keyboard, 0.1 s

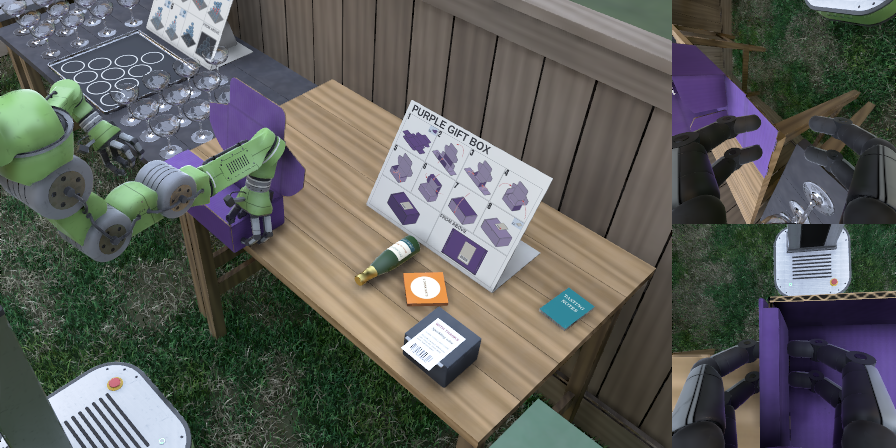R -227 1240 1239, -24 92 -32, -69 7 72, 5, tips 19 -11 128, 18 10 128, -18 11 128, -18 -11 128. L -567 1235 1528, 63 71 -32, -62 71 35, 47, tips 18 32 132, 18 -31 131, -18 -31 131, -18 31 131. Base. Camera 2033, 0 69 72, 100 0 0

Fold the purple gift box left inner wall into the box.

R> x5 L> a1 f22 w2 k1 q1 l1 x1
